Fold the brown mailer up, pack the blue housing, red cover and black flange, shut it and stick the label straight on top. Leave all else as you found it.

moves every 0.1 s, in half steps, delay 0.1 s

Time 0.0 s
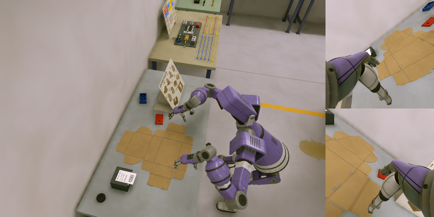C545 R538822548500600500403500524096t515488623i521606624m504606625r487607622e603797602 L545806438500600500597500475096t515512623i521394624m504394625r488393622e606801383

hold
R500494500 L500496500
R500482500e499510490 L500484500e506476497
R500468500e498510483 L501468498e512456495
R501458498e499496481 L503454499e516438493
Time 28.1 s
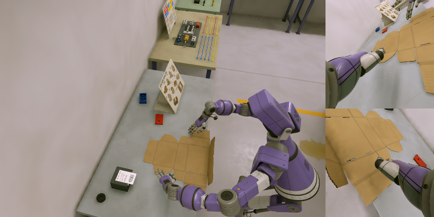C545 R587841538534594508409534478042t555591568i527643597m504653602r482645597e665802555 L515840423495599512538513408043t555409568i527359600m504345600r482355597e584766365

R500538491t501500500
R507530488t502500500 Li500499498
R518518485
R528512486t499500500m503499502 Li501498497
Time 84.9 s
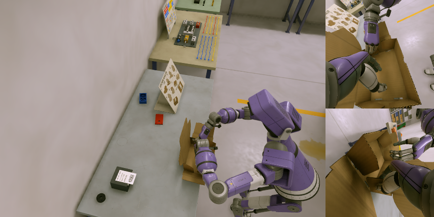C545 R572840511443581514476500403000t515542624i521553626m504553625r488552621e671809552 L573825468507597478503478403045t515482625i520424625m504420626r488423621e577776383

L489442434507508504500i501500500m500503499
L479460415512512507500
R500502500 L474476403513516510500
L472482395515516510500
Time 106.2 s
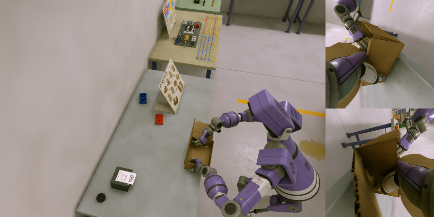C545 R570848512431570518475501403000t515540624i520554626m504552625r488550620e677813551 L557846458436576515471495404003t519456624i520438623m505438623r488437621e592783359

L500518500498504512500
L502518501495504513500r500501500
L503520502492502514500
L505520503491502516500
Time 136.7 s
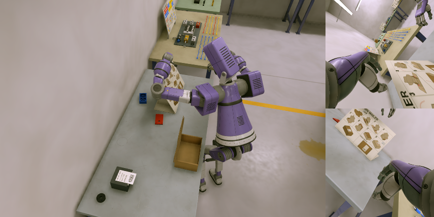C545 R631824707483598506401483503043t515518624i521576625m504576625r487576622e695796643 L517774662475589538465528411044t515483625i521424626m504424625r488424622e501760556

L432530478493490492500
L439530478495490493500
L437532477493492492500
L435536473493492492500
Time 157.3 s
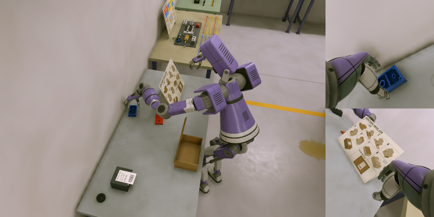C545 R587813701482598501404483476043t515518624i521576625m504576625r487576622e660790654 L449834596500599490600500496083t515502624i521404625m504404625r487404622e512787534

L491550495
L497544498
L500542500
L500536500
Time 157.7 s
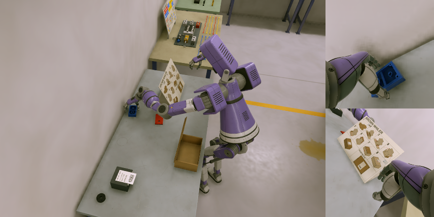C545 R587813701482598501404483476043t515518624i521576625m504576625r487576622e660790654 L448845596500599489600499499083t515502624i521404625m504404625r487404622e514790537

L500524500
hold
hold
hold
hold
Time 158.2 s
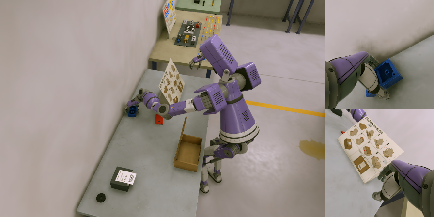C545 R587813701482598501404483476043t515518624i521576625m504576625r487576622e660790654 L448849596500599489600500499083t515502624i521404625m504404625r487404622e515792538

Lt500498500i500504500m500503500r500501500
Lt500495500i500506500m500505500r500504500
Li500506500m500505500
Lt500496500i500506500m500505500r500504500
Lt500496500i500506500m500505500r500504500
Lt500496500i500506500m500505500r500504500
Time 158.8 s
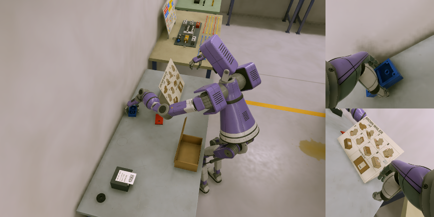C545 R587813701482598501404483476043t515518624i521576625m504576625r487576622e660790654 L448849596500599489600500499072t515497625i521411625m504410625r487408622e515792538

Lt500496500i500506500m500505500r500504500
Lt500496500i500505500m500505500r500504500
Lt500501500i500501500m500505500r500504500
Lm500505500r500504500
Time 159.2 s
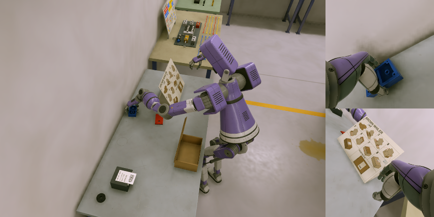C545 R587813701482598501404483476043t515518624i521576625m504576625r487576622e660790654 L448849596500599489600500499062t515493624i521417625m504416625r488414622e515792538

Lt501486500i500508500m500503500r500508500
Lt502469496i499517498m500506499
Lt503457491i499523496m500510498r500506499
Lm500511498
Lt503458490i500524496m500513498r500506499
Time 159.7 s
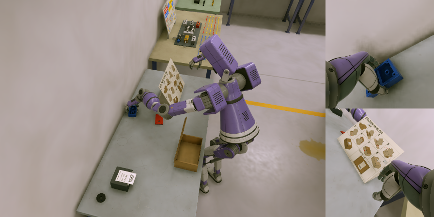C545 R587813701482598501404483476043t515518624i521576625m504576625r487576622e660790654 L448849596500599489600500498058t515491625i521419625m504418625r487418622e515792538

hold
Lm501512497
L500498500i499524495
L500480500
L503456499
L503424499
L505398498
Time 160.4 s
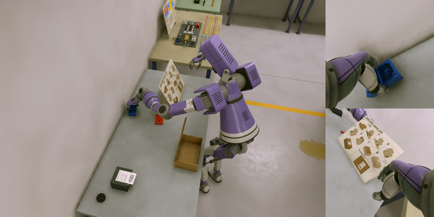C545 R586813701482598501404483476043t515518624i521576625m504576625r487576622e660790654 L448845596500599489600500499058t516491625i521419625m504418625r487418622e515791536

L507388499
L508388498500500500500
L509392500500502500500e481460496
L507386504500504500500e483456502
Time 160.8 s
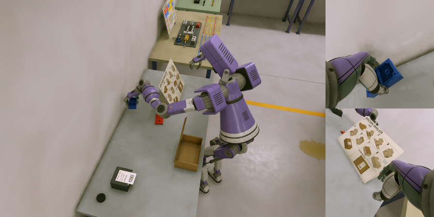C545 R586813701482598501404483476043t515518624i521576625m504576625r487576622e660790654 L450823595500599490600500499058t516491625i521419625m504418625r487418622e511785534

L512388511501508503500e484458507
L514392517503512504500t501459489r501506499
L516398525502518505500
L520396534503524506500
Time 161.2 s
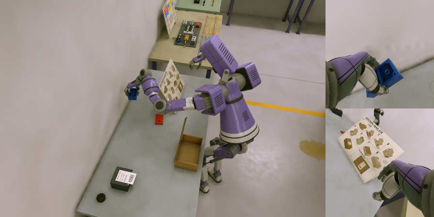C545 R587814701482598501404483476043t515518624i521576625m504576625r487576622e660790654 L452799597497600491600502493058t516491625i521419625m504418625r487418622e508776534

L523404540504530509500
L522404547506534510500
L525406550505536512500
L526410551505536512500e497462521
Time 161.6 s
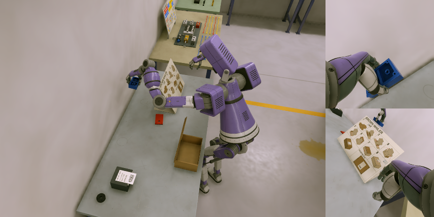C545 R586813701482598501404483476043t515518624i521576625m504576625r487576622e660790654 L456777606489599495595509471058t516491624i521419625m504418625r488418622e506769539

L524412552505536512500e499460522
L525412550506538510500t500458490
L525410553506538510500
L525410550508536511500
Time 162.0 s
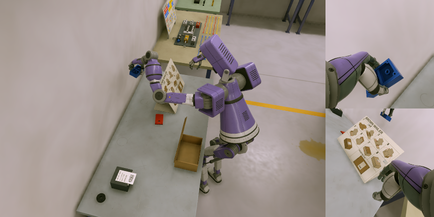C545 R586813701482598501404483476043t515518624i521576625m504576625r487576622e660790654 L461759618480598503583518447058t516491624i521419625m504418625r488418622e506760545

L523420545508532511500
L517436535504526509500
L510464519502516505500
L503486506
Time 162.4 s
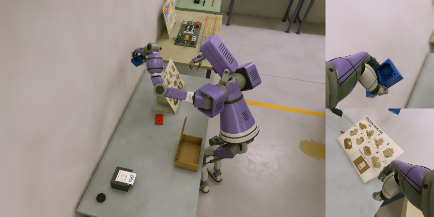C545 R587813701482598501404483476043t515518624i521576625m504576625r487576622e660790654 L466742628475596512566526429058t515491624i521419625m504418625r488418622e507752551

hold
hold
hold
B495502503
B487506507
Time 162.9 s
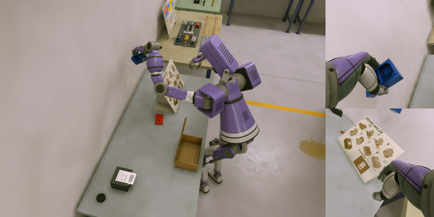C545 R586813701482598501404483476043t515518624i521576625m504576625r487576622e660790654 L466740629474596513564527428058t515491624i521419625m504418625r488418622e508751552

B478509512
B469513518
B461516523
B454519526
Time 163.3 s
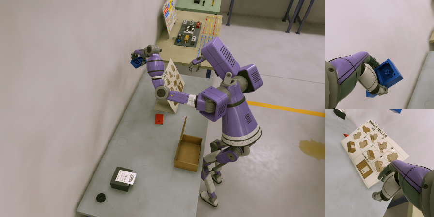C545 R583814691482598500405483473043t515518624i521576625m504576625r487576622e658790646 L466741614474596512566527430058t515491624i521419625m504418625r488418622e510751538

B448521529
B442523533
B440524534
B438525535
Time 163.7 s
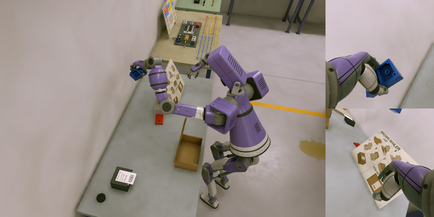C545 R578814663482598498408483464043t515518624i521576625m504576625r487576622e656790625 L467740576473596510572527437058t515491624i521419625m504418625r488418622e518751505

B438525535
L502498501 B439524535
B440524534
B443523533
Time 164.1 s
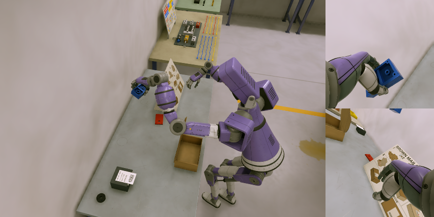C545 R575813629483598497412483455043t515518624i521576625m504576625r487576622e657790600 L474740530472596507579527445058t515491624i521419625m504418625r488418622e532752465

B447521530
B454518526
B462516522
B470513518
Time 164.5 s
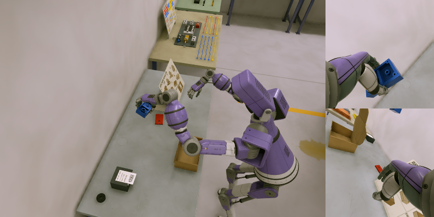C545 R575813599483598495417483447043t515518624i521576625m504576625r487576622e659790578 L484740492471596505583528452058t515491624i521419625m504418625r488418622e548752433

B478509513
B486506508
hold
hold
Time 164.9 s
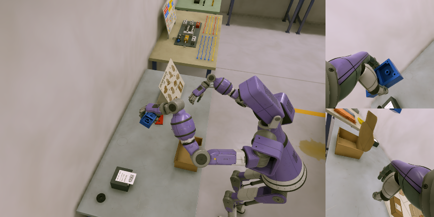C545 R576813586483598495419483443043t515518624i521576625m504576625r487576622e661790569 L489740475471596503585528456058t515491624i521419625m504418625r488418622e555752419

hold
hold
hold
hold
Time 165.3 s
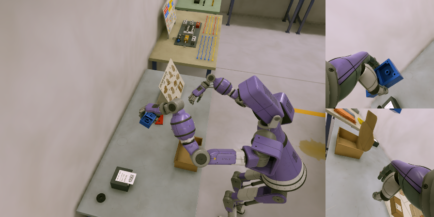C545 R575814587483598494419483444043t515518624i521576625m504576625r487576622e661790569 L489741476471596503585527456058t515491624i521419625m504418625r488418622e555752419

hold
L536512506498508499500
L573526513497516501500
L591534514497520501500
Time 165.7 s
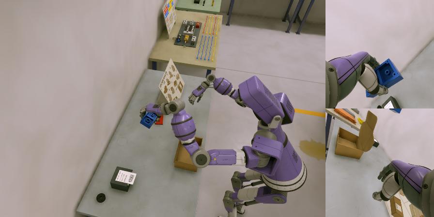C545 R575814587483598494419483444043t515518624i521576625m504576625r487576622e661790568 L492742476471596503584527453058t514491624i521419625m504418625r488418621e555753417

L597536515497524498500
L596536517495524497500
L585530515497522498500
L577524513497520498500
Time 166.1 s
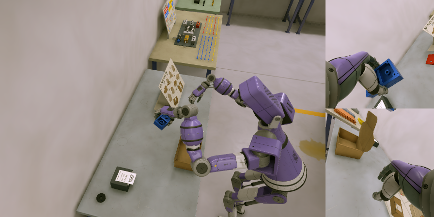C545 R576813586483598494419483444043t515518624i521576625m504576625r487576622e661790568 L512749480471596506575526440058t514491624i521419625m504418625r488418621e557762411

L572522510495518497500
L574522511495520497500
L581526515495524497500
L575522514497522498500
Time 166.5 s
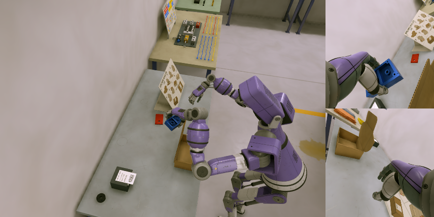C545 R576813586483598494419483444043t515518624i521576625m504576625r487576622e661790568 L529755483473596507566524428058t514491624i521419625m504418625r488418621e558767409

L564520513497520498500e503508495
L567524512494522499500
L572526515494526499500
L569528516495528497500
